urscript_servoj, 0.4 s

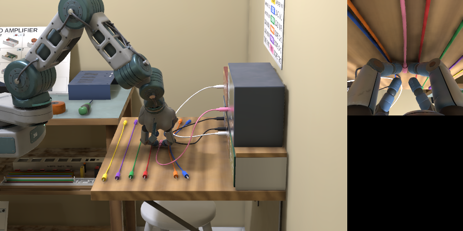R joints 33 -14 35 113 -45 34 -125, 561 1 25, 5 60 -80, -67 61 42, 26, tips 0 -22 157, 22 0 157, 0 24 158, -24 0 158. Torso joints 552. Base. Camera 670 -1697 604, -4 96 -29, 100 3 -2
servoj([0.5825, -0.2506, 0.6105, 1.9648, -0.7790, 0.5871, -2.1751])
rq_move(213)
set_thumb([0.000, -0.022, 0.157])
set_index([0.022, 0.000, 0.157])
set_middle([0.000, 0.024, 0.158])
set_ring([-0.024, 0.000, 0.158])
set_torso([0.552])
set_base([0.000, 0.000, 0.0000])

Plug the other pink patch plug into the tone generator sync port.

servoj([0.5806, -0.2510, 0.6221, 1.9637, -0.7726, 0.5821, -2.1781])
rq_move(229)
set_thumb([0.000, -0.018, 0.158])
set_index([0.018, 0.000, 0.157])
set_middle([0.000, 0.019, 0.158])
set_ring([-0.019, 0.000, 0.158])
